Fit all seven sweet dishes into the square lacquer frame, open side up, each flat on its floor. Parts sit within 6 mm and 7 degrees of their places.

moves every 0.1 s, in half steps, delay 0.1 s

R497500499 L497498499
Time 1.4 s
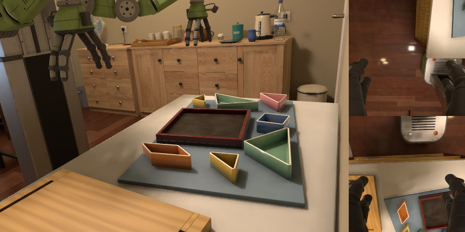C519 R439525427500600500552500586126t518426647i518574647m482574647r482426647e374490457 L526525559500600500448500414126t518574647i518426647m482426647r482574647e454487545

B505500500
B516500500
B529501500
B535501500
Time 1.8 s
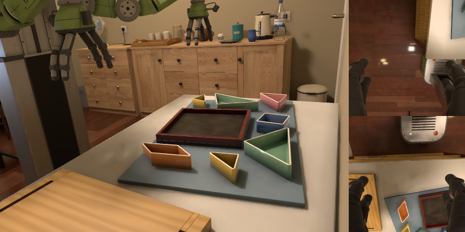C519 R441525426500600500552500586126t518426647i518574647m482574647r482426647e376490456 L528525558500600500448500414126t518574647i518426647m482426647r482574647e457487544

B531501500
R505502497 B519500500
hold
hold
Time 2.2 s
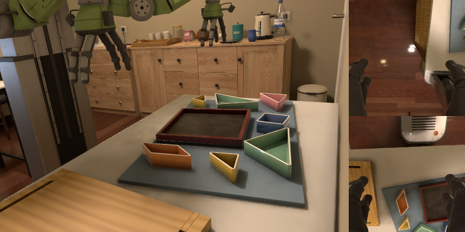C519 R454526418499600501552500586126t518426647i518574647m482574647r482426647e387490450 L541526550499600501448500414126t518574647i518426647m482426647r482574647e467487538

hold
hold
hold
hold
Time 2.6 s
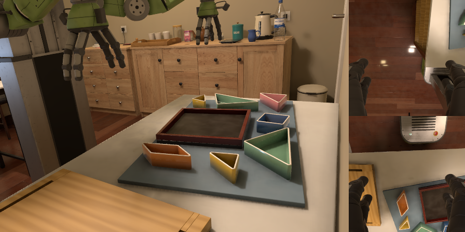C519 R450525421500600500552500586126t518426647i518574647m482574647r482426647e386490450 L537525553500600500449500414126t518574647i518426647m482426647r482574647e466487538

hold
hold
L493496504
hold
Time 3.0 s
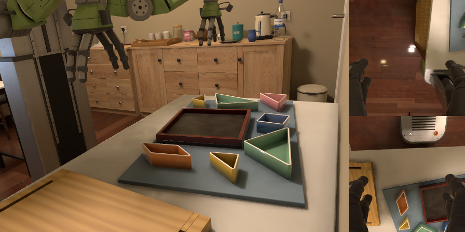C519 R452525419499600500552500586126t518426647i518574647m482574647r482426647e386490450 L539526551499600500448500414126t518574647i518426647m482426647r482574647e467487538

R501500497t500504500i500496500m500496500r500504500 L495498496500502500500t500496500i500504500m500504500r500496500
R516502487500504500500t500509500i500491500m500491500r500509500 L493502479500510500500t500490500i500510500m500510500r500490500
R533504476500508500500t500512500i500489500m500489500r500511500 L488504459500520500500t500488500i500512500m500512500r500488500e485510488
R551506464500514500500t500510500i500489500m500489500r500511500e525502487 L479506434500532500500t500490500i500511500m500511500r500489500e475514482
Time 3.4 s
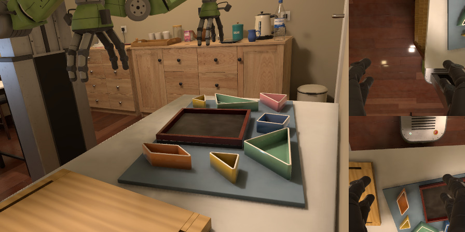C519 R453525418500600500553500585118t518433647i518567647m482567647r482433647e388490449 L537526549500600500444500417118t518567647i518433647m482433647r482567647e466487537

R567506452500518500500t500507500i500489500m500489500r500511500 L471506414500542500500t500493500i500511500m500511500r500489500
R584504441500522500500t500505500i500489500m500489500r500511500 L462506396500550500500t500495500i500511500m500511500r500489500
R597504432499526498500t500505500i500489500m500489500r500511500 L455508383500558500500t500495500i500511500m500511500r500489500
R608504426499528498500t500506500i500489500m500489500r500511500 L455506374498562501500t500494500i500511500m500511500r500489500
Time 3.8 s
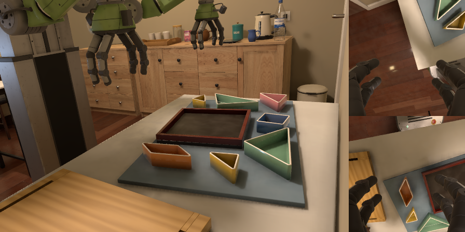C519 R468527408498600501564501577095t518443647i518554647m482554647r482446647e402489442 L531527531500600501422501438095t518557647i518447647m482447647r482553647e460490533

R615504422499530498500t500507500i500489500m500489500r500511500e609484437 L456506372498564501500t500493500i500511500m500511500r500489500
R617504421498530496500t500508500i500489500m500489500r500511500e606472439 L455506374498564501500t500492500i500511500m500511500r500489500
R613504423497530495500t500509500i500489500m500489500r500511500 L457508383499560503500t500491500i500512500m500512500r500488500
R608504426498530496500t500509500i500489500m500489500r500511500 L462504396498552501500t500491500i500511500m500511500r500489500
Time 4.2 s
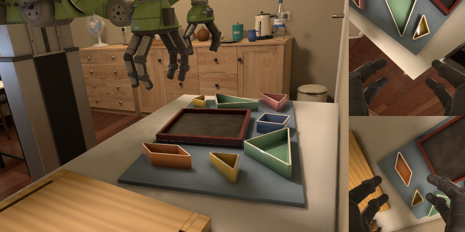C519 R492529392498600501578501562073t518451647i518541647m482541647r482459647e425486429 L523529505501600501402501479073t518548647i518459647m482459647r482540647e454491529

R599502431498526496500t500509500i500495500m500495500r500505500 L467502411498544501500t500491500i500505500m500505500r500495500
R588502439498524496500t500508500i500496500m500496500r500504500 L475502434496534502500t500491500i500504500m500504500r500496500
R574502451497520495500t500507499i500498499m500498499r500502499 L482502457498522501500t500497499r500497499
R554500465497514495500t500510498i500481496m500481496r500519496 L490500480498510501500t500489498i500519496m500519496r500481496
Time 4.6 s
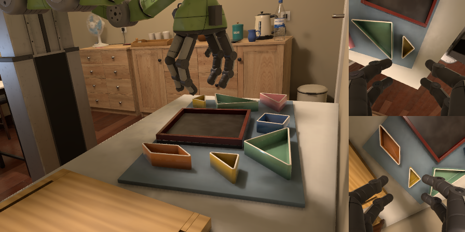C519 R512530378498600501588501547055t518462647i518533647m482533647r482467647e445479417 L517530488500600501400500507054t518537647i518467647m482467647r482533647e454491525

R534498478498510496500t500503500i500499500m500499500r500501500 Lt500497500i500501500m500501500r500499500
R515498490t500502501 Li500499500m500499500r500502500
Lt500500501i500491501m500491501r500509501
Rt500501500
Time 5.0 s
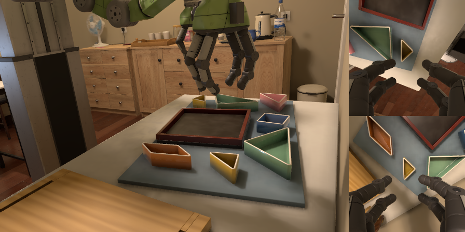C519 R518529374499600501591500541044t518467647i518528646m482528646r482472646e452473412 L516530487500600500401500510044t518533646i518473646m482473646r482527646e454491525

hold
R496500502 L498500501i500499500m500499500
R496510502e500514500 L498510501e504512498
R498524501e502528499 L498524501e504526498
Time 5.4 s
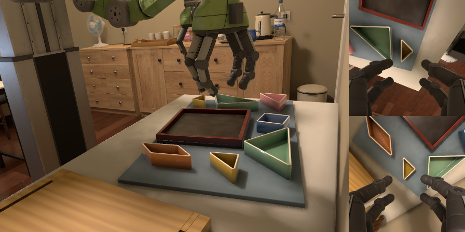C519 R518530374500600501591500542047t518468647i518531647m482531647r482469647e452474412 L516530487500600500400500510047t518532647i518468646m482468646r482531646e454491525

R498542501e502544499 L498540501e504542498
R498550501e502550499 L500552500e504552498
R498560501e500554500 L500560500e502558499
R498558501e500552500 L498558501e502558499
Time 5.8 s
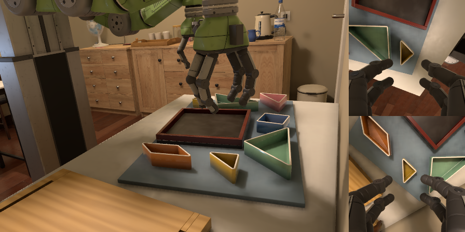C519 R518539374500600501591500542047t518468647i518531647m482531647r482469647e452482412 L516539487500600500400500510047t518532647i518468646m482468646r482532646e454499525

R496550502e500550500 L496552502e502554499
R497546504e500548500 L496548502e502550499
R497544504e502546499 L496546502e502546499
R498536501e502540499 L498538501e504540498
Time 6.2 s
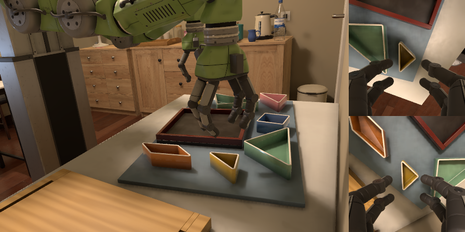C519 R518549374500600500591500542047t518468647i518531647m482531647r482469647e451493413 L516549487500600500400500510047t518532647i518468646m482468646r482532646e454510525

R498520501e502528499 L498522501e504528498
hold
hold
hold
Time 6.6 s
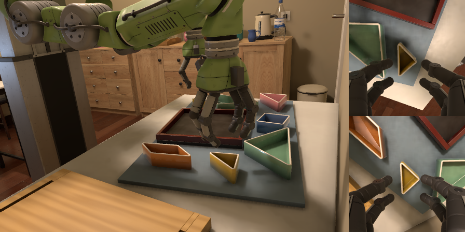C519 R519554374500600500591500542047t518468647i518531647m482531647r482469647e452499412 L516554487500600500400500510047t518532647i518468646m482468646r482532646e454516525

hold
hold
L503506501
R498500501 L504514500
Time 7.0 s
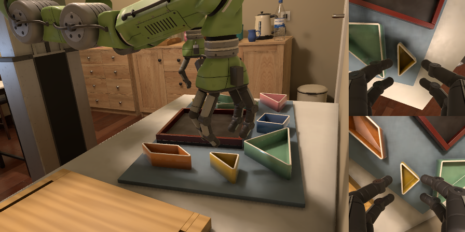C519 R518554374500600500591500542047t518468647i518531647m482531647r482469647e452499412 L516554487500600500400500510047t518532647i518468646m482468646r482532646e454516525

L504526498
L504534498
L502544499
L502548499t500497500i500502500m500502500r500498501
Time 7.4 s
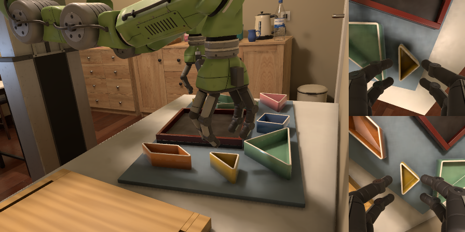C519 R518555374500600501591500542047t518468647i518531647m482531647r482469647e452499412 L517560486500600500400500510047t518532647i518468646m482468646r482532646e455520524

L500540500t500491500i500508500m500508500r500492501
L498526501499500498500t500488500i500512500m500512500r500489500
L498514501t500496499i500505499m500505499r500495499
L498506501t500486495i500520493m500520493r500479493
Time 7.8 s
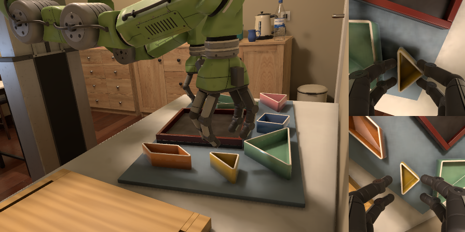C519 R518555374500600501591500542047t518468647i518531647m482531647r482469647e452499412 L518568486500600500400500510034t518524647i518474646m482474646r482526647e454525525

Lt500477489i500532484m500532484r500467484
Lt500476489i500533484m500533484r500467484
L498500501i500532485m500532485
hold
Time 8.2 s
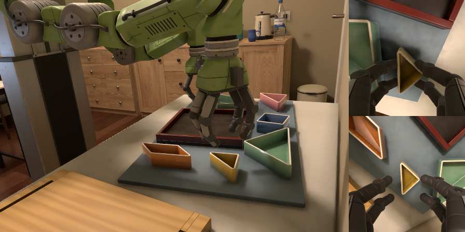C519 R518555374500600501591500542047t518468647i518531647m482531647r482469647e452499412 L518569486500600500400500510025t519520645i518479645m482479645r482520645e454526525

hold
hold
hold
L496498502
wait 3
L498486501
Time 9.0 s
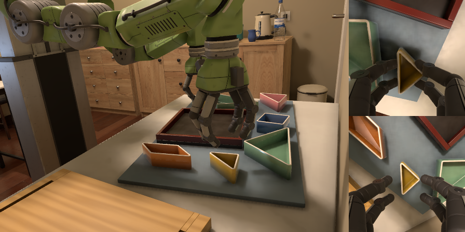C519 R518555374500600501591500542047t518468647i518531647m482531647r482469647e452499412 L517568486500600500400500510025t519520645i518479645m482479645r482520645e454526525

L500470500
L498450501
L499438498
L501438484500502500500t499475488i500536482m500535482r500465481
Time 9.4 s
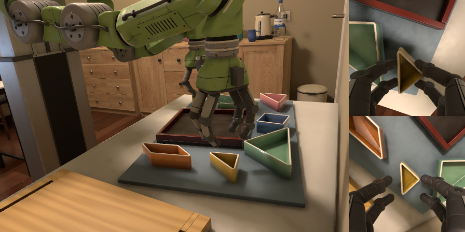C519 R518555374500600501591500542047t518468647i518531647m482531647r482469647e452499412 L517563486500600500400500510025t519520645i518479645m482479645r482520645e454523525

L503450462500506500500t499472486i500540478m500539478r500460477
L507466435500510500500t499469483i500544474m500543474r500457473
L511478413500512500500
L512490392500516500500e550484436
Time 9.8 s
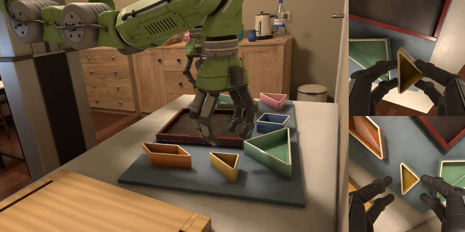C519 R518555374500600500591500542047t518468647i518531647m482531647r482469647e452499412 L519553476500600500401500515024t519520645i518480645m482480644r482520645e459516520

L513496381500518500500i501543474e550484427
Re502500499 L514498375499518498500e551486420
L514498375497518499500
L513500385497516499500
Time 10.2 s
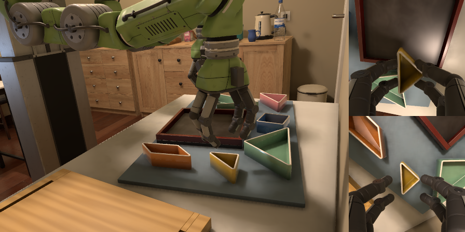C519 R518555374500600500591500542047t518468647i518531647m482531647r482469647e452500413 L522552452500600501404499527024t519519645i518480644m482480644r482520645e469512506

L511500400497514499500
L508502424497510499500
L505500448497508499500
L502500474
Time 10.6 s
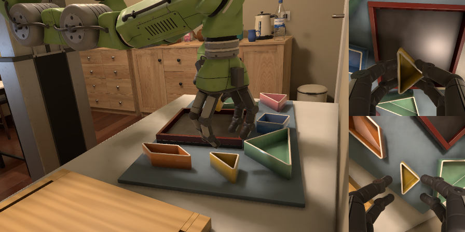C519 R518555374500600501591500542047t518468647i518531647m482531647r482469647e452500413 L524553433499600502406499535024t519519645i518480644m482480644r482520645e476509491

hold
hold
hold
hold
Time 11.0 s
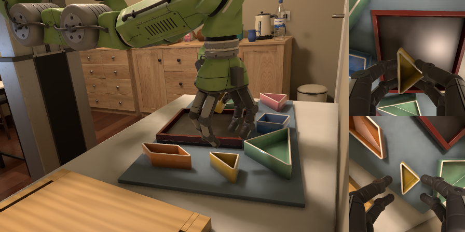C519 R518555374500600501591500542047t518468647i518531647m482531647r482469647e452500413 L525553431500600501407499536024t519519645i518480644m482480644r482520645e477508488

hold
L499500503
hold
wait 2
R500516500 L496506502497500499500
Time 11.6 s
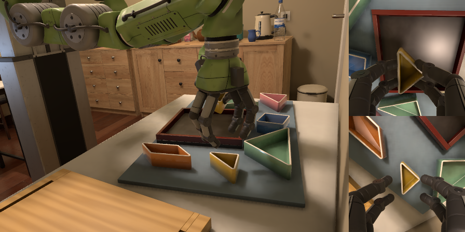C519 R518555374500600501591500542047t518468647i518531647m482531647r482469647e452500413 L525553431500600501407500536024t519519645i518480644m482480644r482520645e477508488

R502536499497500499500 L496516502i501543474m501542475r501457473
R502550499 L496528502
R503552501t500503500i500497500m500497500r500503500 L500532500
R501542502t500508500i500491500m500491500r500509500 L498536501i501543474m501542475r501457473
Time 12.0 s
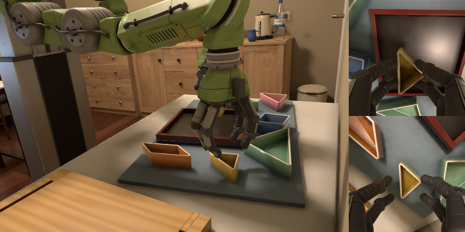C519 R519561374500600500591500542047t518468647i518532647m482532647r482469647e452502413 L525556431500600500407500536024t519519645i518480644m482480644r482520645e477511489

R498526501t500512500i500488500m500488500r500512500 L499534503i501543474m501542475r501457473
R496514502t500509497i500486496m500486496r500514496 L497530504i501543474m501542475r501457473
Rt500501500i500498500m500498500r500502500 L499522503t499476489i501534483m501534483r501465482
R497502504t500509497i500487496m500488496r500513496 L498512501t500492497i500513496m500513496r500487496
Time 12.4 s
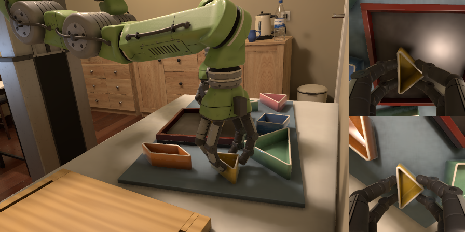C519 R519568373500600500591500542029t518477646i518523647m482522647r482477647e452504413 L525564431500600500407500536024t519519645i518480644m482480644r482520645e476515490

Rt500522492i500469487m500470487r500531487 L498506501t500501500i500500501m500500501r500500501
Rt500534483i500454472m500455473r500546472 Lt500501500i500499500m500499500r500501500
Rt500535481i500452469m500454470r500548469 L499500503t500501500i500499500m500499500r500501500
Rt500533482i500455471m500456472r500545471 Lt500501499i500499499m500499499r500501499
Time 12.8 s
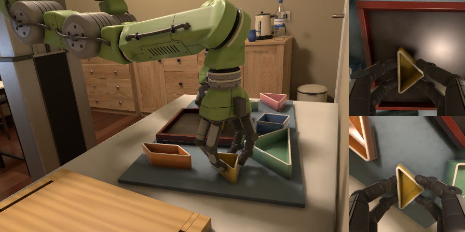C519 R519568374500600499591500542026t518479646i518521646m482520646r482479646e452504413 L525566430500600500407500536029t520522645i518477646m482478646r482523646e476516490

Rt500531484i500457474m500458475r500543474 Lt500503499i500498499m500498499r500502499
Rt500529485i500458475m500459476r500542475 Li500498499m500498499r500502499
Rt500529486i500458477m500460477r500541477 Lt499502500r500502500
Ri500459477r500540477 Li500499501
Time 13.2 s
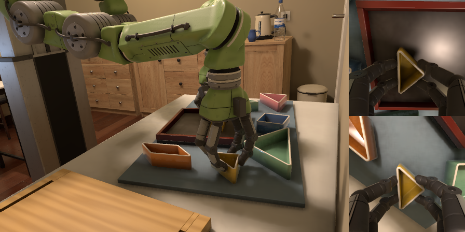C519 R519568374500600499591500542025t518480645i518521646m482520646r482480646e452504413 L525566431500600500407500536034t520525644i518475645m482476645r482525645e476516490

Rt500528486 Lt499502501i500498501m500498501r500503501
Rm500461478 L498494501t500503502i500497502m500497502
L498484501t500503502m500497502r500503501
L499472503i500498501m500498501e505482497
Re504492498 L499462503m500499500e505474497
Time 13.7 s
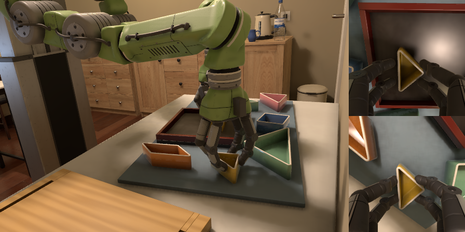C519 R519568374500600500591500542025t518480645i518521646m482520646r482480646e452504413 L525564430500600499407500536040t519528646i518472646m482473646r482527646e476515490

R496492502 L503460501500508500500t500506500i500494500m500494500r500506500
R496480502t500523490i500466484m500468484r500533484 L511466499499520498500t500511500i500488500m500488500r500512500
R498460501t500520492i500470487m500471487r500529487 L523476497498536496500t500516500i500484500m500484500r500516500
R499442503i500470486 L536486495498554496500t500516500i500483500m500483500r500517500
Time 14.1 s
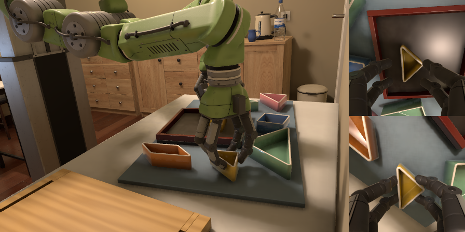C519 R519566374500600500591500542025t518480645i518521646m482520646r482480646e452504413 L526557430501600499411501545056t519536647i518465647m482465647r482535646e477511489

R493436513500494500500t500521491i500468484m500469485r500531485 L547492491499572494500
R484442531500486500500t500524489i500464481m500466482r500535482 L557496488498586492500i500494500r500506500
R471458558500472500500t500527488i500461479m500463480r500538480 L562498488499596489500
R458472585501458502500t500528486i500460477m500461478r500539478 L566498488501602488500
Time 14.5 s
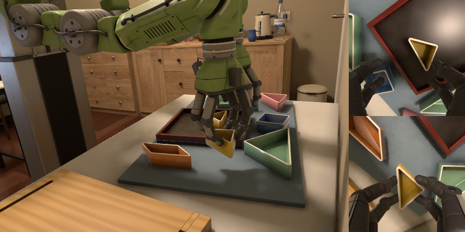C519 R517554377501600499588500547025t518480646i518521646m482520646r482480646e450502414 L537556428504600497446504584082t519549647i518451647m482451647r482549646e482506487

R447486606501448502500 L566498488501604488500
R441494621501442502500t500527487i500460478m500462479 L565498487500600487500
R439500622501440502500 L560502489502592486500
R443502617502440504500e436508560 L554504490503582487500e519484493
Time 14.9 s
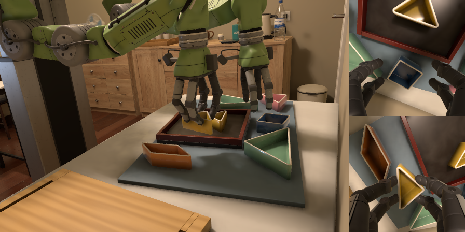C519 R507552399501600499565500576025t518480646i518521646m482520646r482480646e439509426 L551556425509599494516505599082t519550647i518451647m482451646r482549646e490499484

R452504599502450504500 L543504491503566489500
R462504574502462504500 L530502493503548492500
R476504546501476502500 L519500497502530495500
R489502522
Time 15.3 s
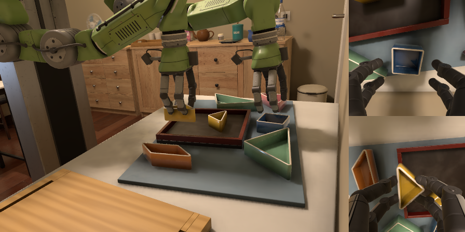C519 R498552417501600500538500593025t518480646i518521646m482520646r482480646e427511437 L559557423511599492556500583082t519550647i518451647m482451646r482549646e495494481

hold
hold
hold
hold
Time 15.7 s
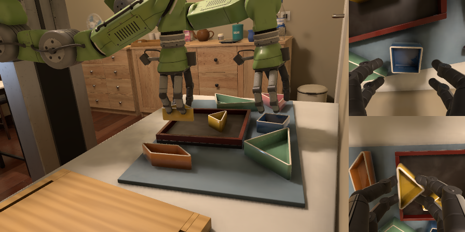C519 R497553418500600500535500594025t518480646i518521646m482520646r482480646e426512438 L560557423512599492558500581082t519550647i518451647m482451646r482549646e496493481

hold
R497498504 L496498502
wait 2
L496498502
hold
L496500502
R497506499 L495512503
R497516499 L495528503
R498526501 L495540503500502500500
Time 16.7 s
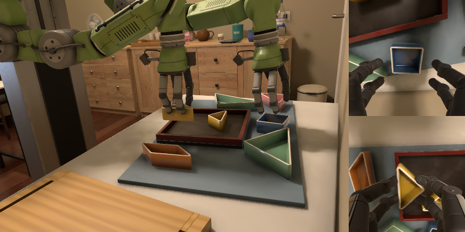C519 R497553418500600500535500593025t518480646i518521646m482520646r482480646e426512438 L560557422512599492558500582082t519550647i518451647m482451646r482549646e495494481

R499532503 L496542502t500496500i500502500m500503500r500497500
R499536503 L496534502t500490500i500508500m500509500r500491500
R498536501 L498522501t500488500i500512500m500512500r500488500
R498530501 L496510502t500492499i500513499m500513499r500487499
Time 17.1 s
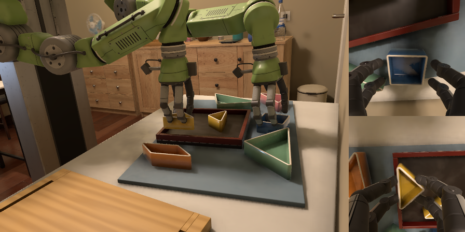C519 R497560418500600500535500593025t518480646i518521646m482520646r482480646e425516438 L559566423512599492559500581076t519546647i518453647m482453646r482546646e495496481

R497522499t500521491i500469485m500470486r500530486 L496504502t500479496i500531493m500531493r500469493
R498512501t500507498i500489497m500489497r500511497 Lt500466490i500548483m500548483r500452483
R500506500t500499500i500500501m500501500r500499500 Lt500463488i500551479m500551479r500448479
Rt500499500i500501500 L497500504t500466490i500547483m500547483r500452482
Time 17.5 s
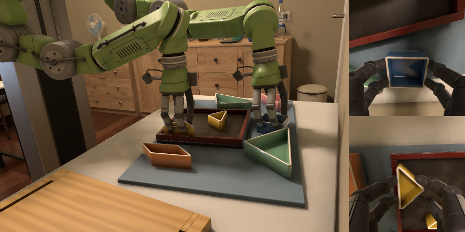C519 R497565418500600500535500593026t518479646i518521646m482520646r482479646e424519439 L559568422512599492559500581063t519539646i518461646m482461646r482540646e496497481

R498500501t500499500i500501500m500501500r500499500 Lt499470492i500542486m500542486r500457486
Rt500499500i500502500m500502500r500499500 Lt499474494i500538489m500538489r500461489
Rt500495500i500505500m500506500r500495500 Lt500476495i500535491m500535491r500464491
Rt500493500i500506500m500507500r500493500 Lt500478496i500533492m500533492r500466492
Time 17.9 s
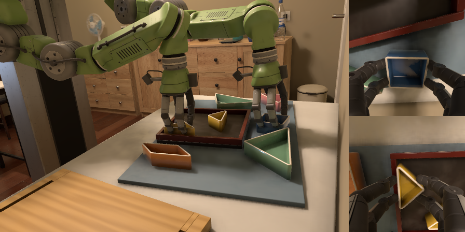C519 R497565418500600500535500593031t518477646i518524647m482523646r482477646e424519439 L559568422512599492559500581062t518539646i518461646m482461646r482539646e496497481

Rt500495500m500506500r500495500 Li500532492m500532492r500467492
R498498501t500498500i500502500m500503500 Lt500478496r500468492
R498488501
R498478501m500499500 Lt500478495r500467491
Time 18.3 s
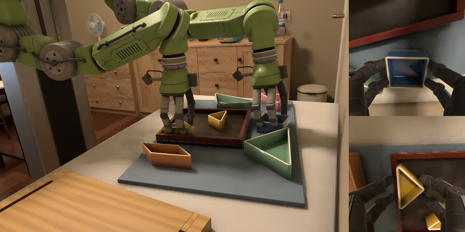C519 R497565418500600500535500593043t518471646i518529647m482529646r482471647e424519439 L559568422512599492559500581063t519539646i518461646m482461646r482539646e496497481

R500466500
R500462500500498500500t500502500i500497500m500497500r500503500
R498464492500488500500t500508500i500491500m500492500r500508500
R498472483500476500500t500511500i500488500m500489500r500512500 L497498504
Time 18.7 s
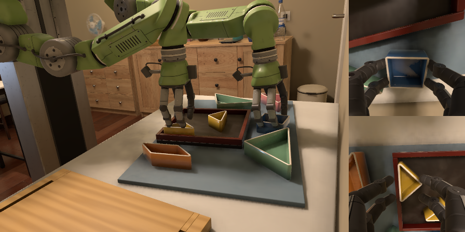C519 R497560418500600500535500594042t518471646i518529647m482528646r482471647e425516438 L559568422512599492559500581063t519539646i518460646m482461646r482539646e496497481

R500482469500460500500t500502500i500495499m500495499r500505499 L497488504
R501490459500446500500t500514495i500478491m500479492r500521492 L497472504
R502496447500430500500t500503500i500497500m500497500r500503500 L498448501
R501498436498420501500t500509497i500487496m500488496r500512496 L494432501499498498500
